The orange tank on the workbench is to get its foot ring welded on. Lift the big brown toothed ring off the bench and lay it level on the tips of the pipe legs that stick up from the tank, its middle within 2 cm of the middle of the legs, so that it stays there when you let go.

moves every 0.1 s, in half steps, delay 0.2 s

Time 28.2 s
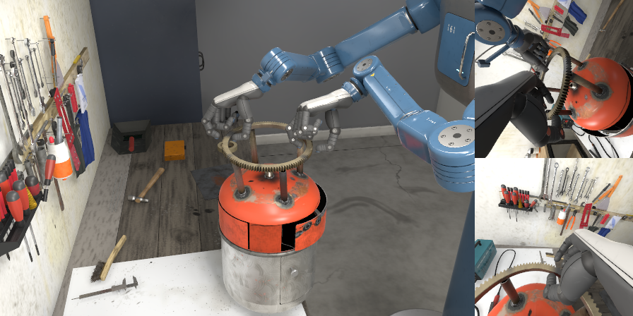C528 R486655569485592465404495528021t524537654i524596656m509561605r486558591l470555584e579631678 L545655550476587458595513473021t524463655i524403657m509438605r486442591l469444584e609611457

R493428530r500499502e480464509 L511434532500500500500r500501502e467476527
R485426542e480460517 L515436544e457476539
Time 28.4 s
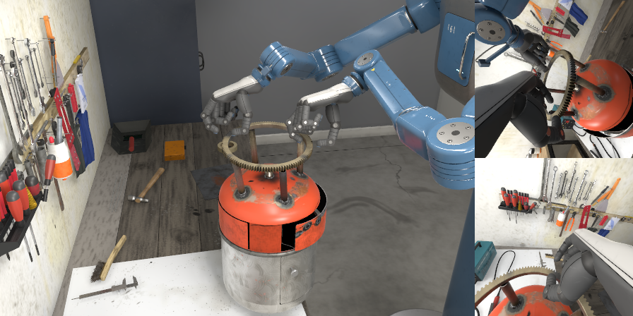C528 R485649570485592465404495528021t524536654i524597656m509561605r486558593l470555584e578629679 L545649551476587458595513473022t524464655i524403657m509438605r486442592l470445585e607609458

R481430550e483462520 L515442552e453480549
R481442550e489470520 L517454556e457490553
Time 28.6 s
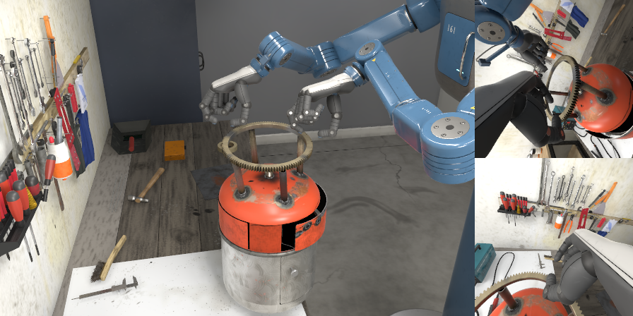C528 R484643573485592465404495528021t524536654i524597656m509561605r486557594l470555584e577627680 L546644553476587458595514473022t524464655i524403657m509438605r486443593l470445585e605608460

R483454548e493474520 L515462552e461492551
R489468536 L515476540e471492541
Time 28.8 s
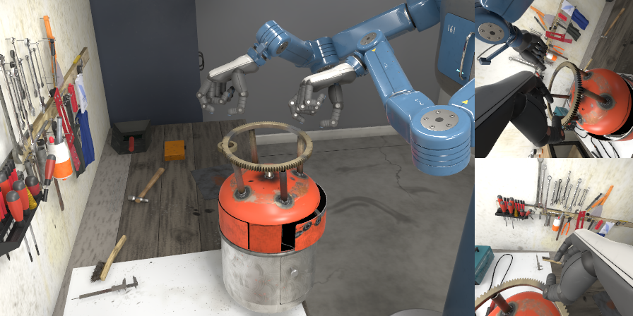C528 R481635579485592465404495528021t524536654i524597656m509561605r486557594l470555584e575622684 L548637560476587458595514473022t524464655i524403657m509438605r486443594l470445585e599605467

R493476524 L511484528e481496528
R498488512 L508492512
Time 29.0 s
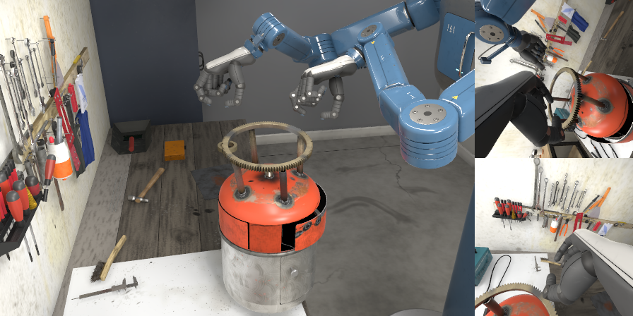C528 R479632584485592465404495528021t524536654i524597656m509561605r486557594l470555584e575620686 L549635565476587458595514473022t524464655i524403657m509438605r486443594l470445585e596604472

L506496502
hold
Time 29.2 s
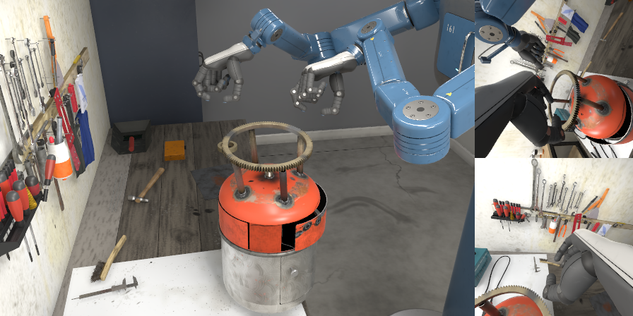C528 R479631585485592465404495528021t524536654i524597656m509561605r486557594l470555584e575619688 L550634567476587458595513473022t524464655i524403657m509438605r486443594l470445585e594604474

hold
hold
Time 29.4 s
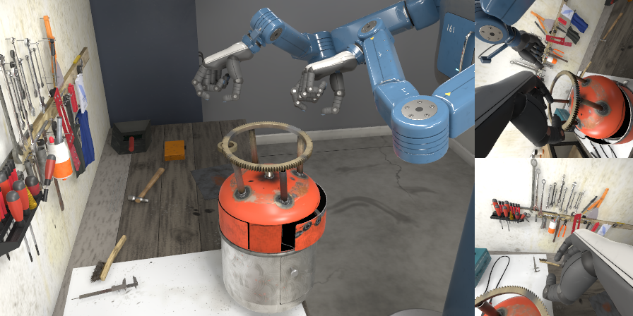C528 R479631585485592465404495528021t524536654i524597656m509561605r486557594l470555584e575619688 L550634566476587458595513473022t524464655i524403657m509438605r486443594l470445585e594604474

hold
L504498502
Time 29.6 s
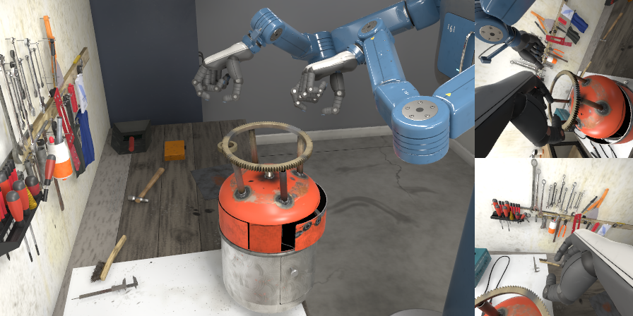C528 R479631585485592465404495528021t524536654i524597656m509561605r486557594l470555584e575619688 L550634566476587458595513473022t524464655i524403657m509438605r486443594l470445585e594604474

L504500504
hold
R504498500
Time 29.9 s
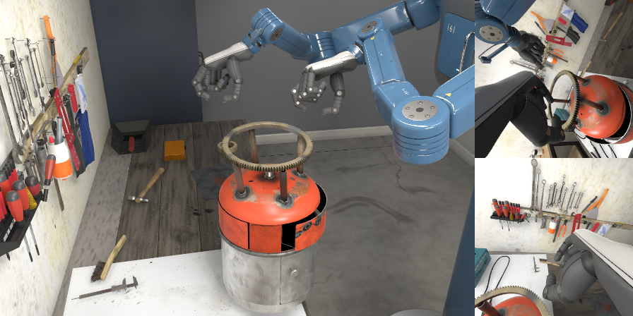C528 R479631585485592465404495528021t524536654i524597656m509561605r486557594l470555584e575619688 L550634566476587458595513473022t524464655i524403657m509438605r486443594l470445585e594604474

hold
hold
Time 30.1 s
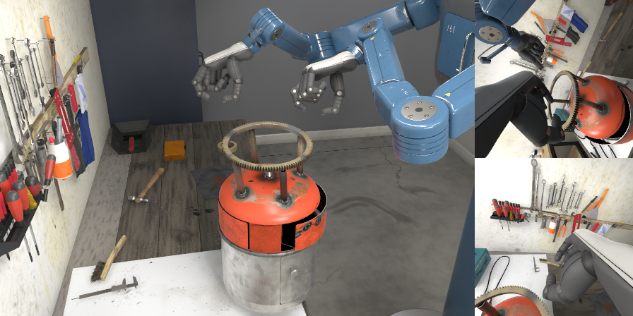C528 R479631585485592465404495528021t524536654i524597656m509561605r486557594l470555584e575619688 L550634567476587458595513473022t524464655i524403657m509438605r486443594l470445585e594605474

hold
hold
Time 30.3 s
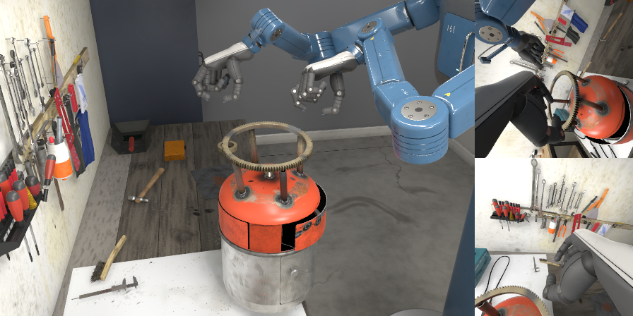C528 R479631585485592465404495528021t524536654i524597656m509561605r486557594l470555584e575619688 L550634567476587458595513473022t524464655i524403657m509438605r486443594l470445585e594605474

hold
hold
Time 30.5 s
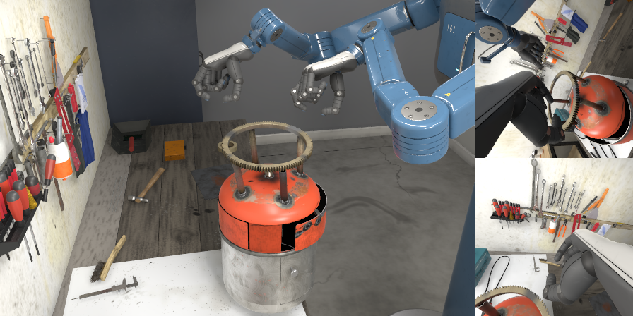C528 R479631585485592465404495528021t524536654i524597656m509561605r486557594l470555584e575619688 L550634567476587458595513473022t524464655i524403657m509438605r486443594l470445585e594605474

hold
hold
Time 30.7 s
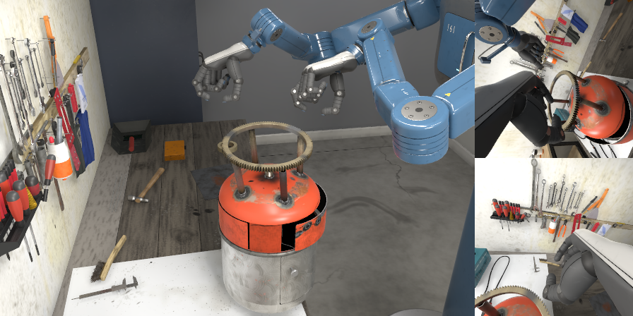C528 R479631585485592465404495528021t524536654i524597656m509561605r486557594l470555584e575619688 L550634567476587458595513473022t524464655i524403657m509438605r486443594l470445585e594605474

hold
hold
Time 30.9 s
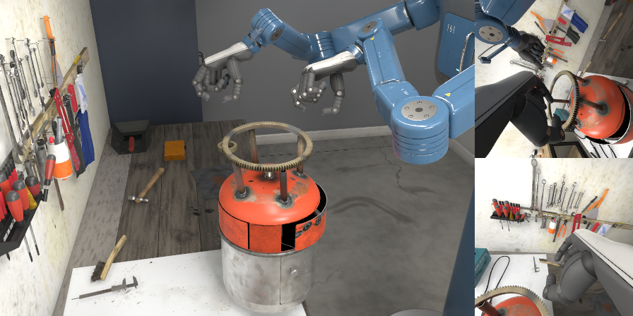C528 R479631585485592465404495528021t524536654i524597656m509561605r486557594l470555584e575619688 L550634567476587458595513473022t524464655i524403657m509438605r486443594l470445585e594605474

done
